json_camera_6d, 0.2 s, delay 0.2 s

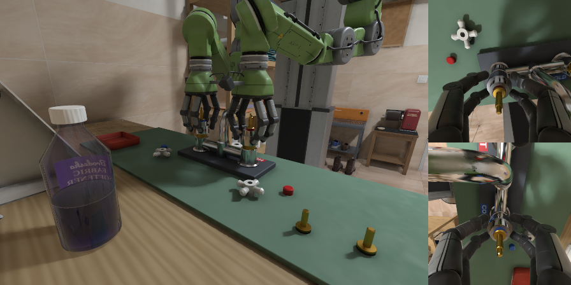R -36 -48 597, 0 95 30, -59 24 -77, 35, tips 19 -25 146, 18 26 146, -18 26 147, -18 -26 147. L 86 -17 497, 0 95 30, -64 -24 74, 36, tips 18 25 147, 18 -26 147, -18 -26 147, -18 26 147. Base. Camera 228, 0 -95 -30
{"right": {"position": [-0.036, -0.048, 0.597], "rotation": [0.809, 0.180, -0.559, -0.587, 0.245, -0.771], "gripper": 0.035, "thumb": [0.019, -0.025, 0.146], "index": [0.018, 0.026, 0.146], "middle": [-0.018, 0.026, 0.147], "ring": [-0.018, -0.026, 0.147]}, "left": {"position": [0.086, -0.017, 0.497], "rotation": [-0.772, 0.189, -0.607, -0.635, -0.235, 0.736], "gripper": 0.036, "thumb": [0.018, 0.025, 0.147], "index": [0.018, -0.026, 0.147], "middle": [-0.018, -0.026, 0.147], "ring": [-0.018, 0.026, 0.147]}, "base": [0.000, 0.000, 0.000]}

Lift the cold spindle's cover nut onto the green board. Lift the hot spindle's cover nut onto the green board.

{"right": {"position": [-0.036, -0.048, 0.596], "rotation": [0.595, 0.240, -0.767, -0.804, 0.176, -0.569], "gripper": 0.007, "thumb": [0.019, -0.001, 0.138], "index": [0.018, -0.008, 0.133], "middle": [-0.018, -0.008, 0.133], "ring": [-0.018, 0.007, 0.133]}, "left": {"position": [0.085, -0.017, 0.497], "rotation": [-0.924, 0.112, -0.365, -0.382, -0.280, 0.881], "gripper": 0.006, "thumb": [0.019, 0.001, 0.138], "index": [0.018, 0.007, 0.134], "middle": [-0.018, 0.007, 0.134], "ring": [-0.018, -0.006, 0.134]}, "base": [0.000, 0.000, 0.000]}
